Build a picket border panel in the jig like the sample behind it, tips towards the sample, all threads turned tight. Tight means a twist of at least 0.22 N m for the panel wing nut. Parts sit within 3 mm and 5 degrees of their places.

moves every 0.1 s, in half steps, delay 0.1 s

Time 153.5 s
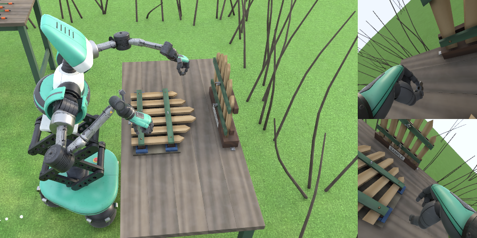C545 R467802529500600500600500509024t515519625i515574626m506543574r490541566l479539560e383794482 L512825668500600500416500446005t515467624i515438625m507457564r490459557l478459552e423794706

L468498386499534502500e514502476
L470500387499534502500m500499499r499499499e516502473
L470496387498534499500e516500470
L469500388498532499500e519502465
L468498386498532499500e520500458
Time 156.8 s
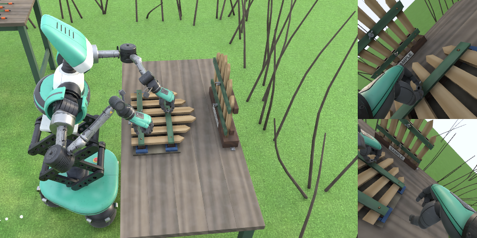C545 R467802529500600500600500509024t515519625i515574626m506543574r490541566l479539560e383794482 L492832597503600499402503519006t515467624i515438625m507455562r490457556l478461554e434798681

L499502502500542500500
L499502502501542498500
L500502500500540500500
L500502500500540500500e494502518
L499502502500542500500
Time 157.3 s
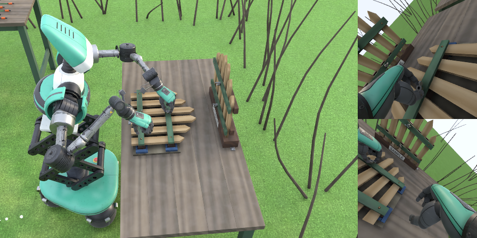C545 R467802529500600500600500509024t515519625i515574626m506543574r490541566l479539560e383794482 L492833597503600499414503551006t516467624i515438625m507455562r490457556l478461555e432801686

L499502502500542500500
L499502502500538500500
L500502500498526499500
L500502500
hold
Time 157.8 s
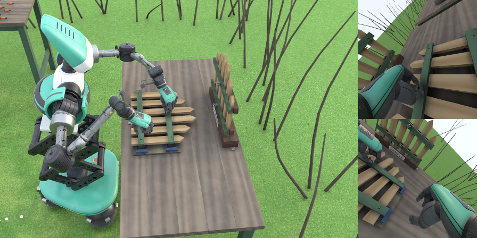C545 R467802529500600500600500509024t515519625i515574626m506543574r490541566l479539560e383794482 L492833597503600497434504575006t516467624i515438625m507455562r490457556l478461555e432802688

hold
L502502497502500501500t500492498i502508498l501501501
L505500496503500502500t500497499i501503499l500500501
L507498492t500501500i500499500l500499500
L507498492501500503500i499498500l500499499
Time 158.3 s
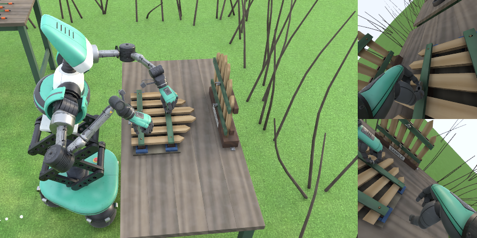C545 R467802529500600500600500509024t515519625i515574626m506543574r490541566l479539560e383794482 L492833597502600498435503576007t517469625i516438625m507455562r490457556l478462555e432802687

L507498492501500503500t499500499i499497500
L509498493t500499499i500496500
L509498493502498501500t500502499i500494500m500500502r500501502l501500501
L510496494t499507499i500490500r500501504l501500502
L521498501t498510499i500489500m500502507l501501502
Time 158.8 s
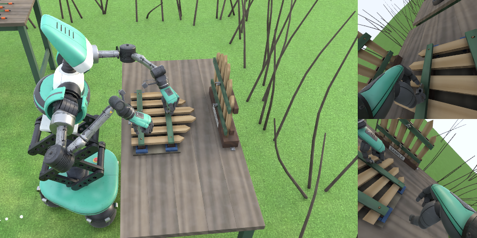C545 R467802529500600500600500509024t515519625i515574626m506543574r490541566l479539560e383794482 L494832595500600499435501576019t517477625i515432625m507455563r490458556l478461555e433801684

L532498505t497509499m500502508r500501506l501500502
L538498499500500500500m500501508
L535498488t498501500r500500504l501500502
L527498474t498497500m500500503r500500502
L516500465t498495500r500500502
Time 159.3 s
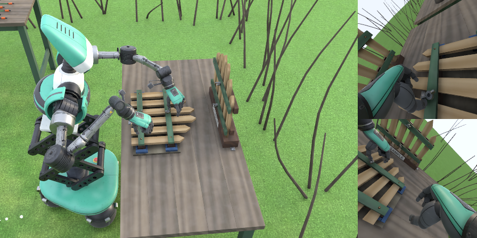C545 R467802529500600500600500509024t515519625i515574626m506543574r490541566l479539560e383794482 L501832594500600499435500576036t515490624i515423625m507457573r490459563l479462558e434800679

L500500461t499493500l500499501
L485500463t500492500r500500502
L471500471t502492500r500501501
L462500482t504493500e499496513
L459500499
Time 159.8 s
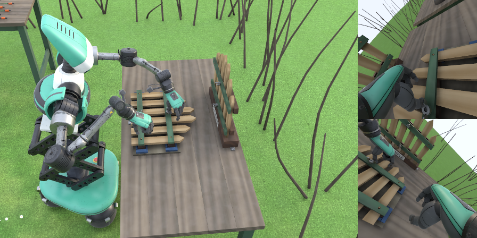C545 R468802529500600500600500509024t515519625i515574626m506543574r490541566l479539560e383794482 L499832586500600499435501576029t511483624i515423625m507457574r490460566l479461559e435799673

L460500516t506498500
L473500530t505502501
L486502538t504505501
L503502541t502506501
L517502538t500507501
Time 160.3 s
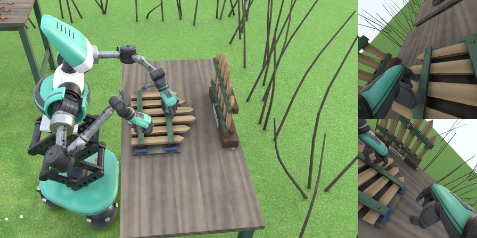C545 R467802529500600500600500509024t515519625i515574626m506543574r490541566l479539560e383794482 L493832591500600499435501576023t518478624i515423625m507457574r490460566l479461559e434800681

L531500526t498507500
L538500514t496505500
L540500496t494503500
L536500482t493500500
L524500468t494498500
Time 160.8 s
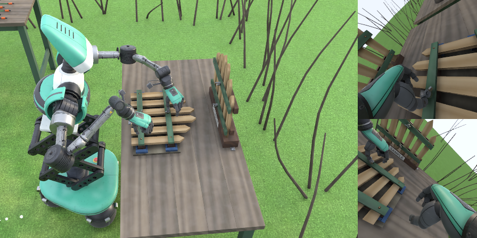C545 R467802529500600500600500509024t515519625i515574626m506543574r490541566l479539560e383794482 L500833595500600499435500576034t518489625i515423625m507457574r490460566l479461559e434800680

L509500461t496495499
L491498460t498494499
L478498466t500493499
L467498478t503493500
L459500490e498498520
